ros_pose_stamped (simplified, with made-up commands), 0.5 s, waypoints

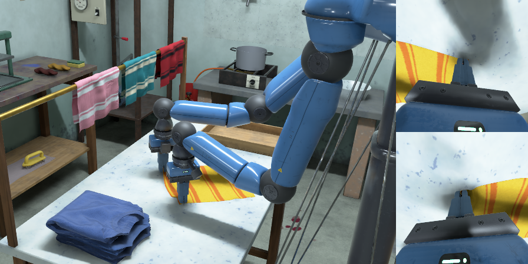R 607 -21 17, 0 1 -100, -77 -63 -1, 4. L 459 133 16, -1 -2 -100, 76 64 -2, 2. Base. Camera -15 1239 759, 34 -86 -39, -92 -38 5
right_pose: {position: {x: 0.6065, y: -0.0206, z: 0.0168}, orientation: {x: -0.904, y: 0.427, z: 0.000, w: 0.003}}
right_gripper: {position: 0.0042}
left_pose: {position: {x: 0.4585, y: 0.1332, z: 0.0165}, orientation: {x: -0.422, y: -0.907, z: 0.009, w: 0.002}}
left_gripper: {position: 0.0018}
base: {forward: 0.0000, left: 0.0000, turn_left: 0.000}

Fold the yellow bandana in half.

right_pose: {position: {x: 0.5881, y: -0.0338, z: 0.0622}, orientation: {x: -0.903, y: 0.427, z: -0.017, w: 0.040}}
right_gripper: {position: 0.0000}
left_pose: {position: {x: 0.4420, y: 0.1205, z: 0.0578}, orientation: {x: -0.424, y: -0.904, z: -0.049, w: -0.042}}
left_gripper: {position: 0.0005}
base: {forward: 0.0001, left: 0.0002, turn_left: 0.000}
